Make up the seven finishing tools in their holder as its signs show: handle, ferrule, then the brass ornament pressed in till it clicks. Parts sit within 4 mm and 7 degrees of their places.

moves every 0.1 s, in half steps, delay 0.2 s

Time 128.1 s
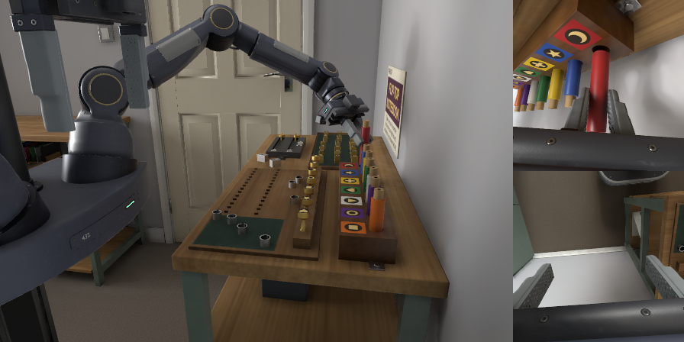C518 R464512337500600500521500598110e386440338 L566555473536564433588500547020e474483507

hold
hold
L498502498
L498506498500500498500
L498508498
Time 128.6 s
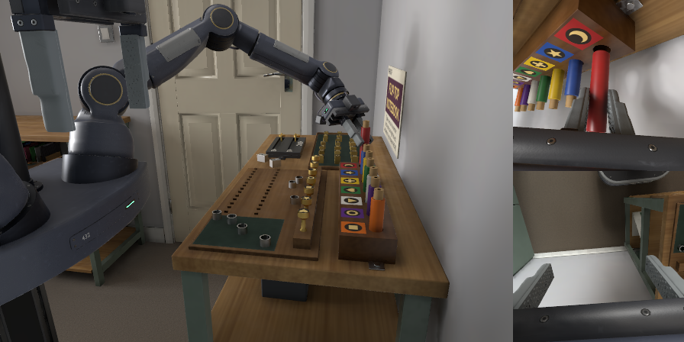C518 R464512337500600500521500598110e386440338 L566555473536564433588500547020e474483507

L496512501
L498520500
L498530500
L498534500
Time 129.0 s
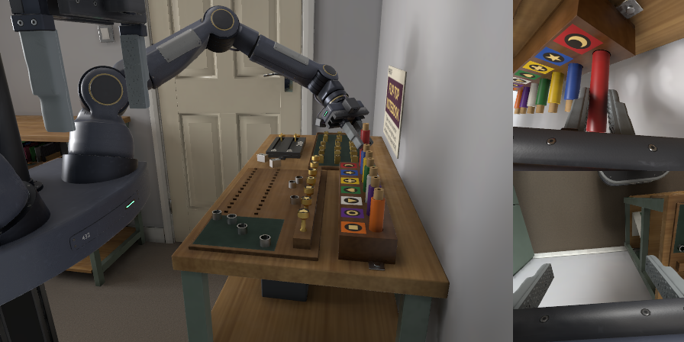C518 R464512337500600500521500598110e386440338 L565558473536564432588500547020e474484507

L498534500
L498524500
L498516498
hold
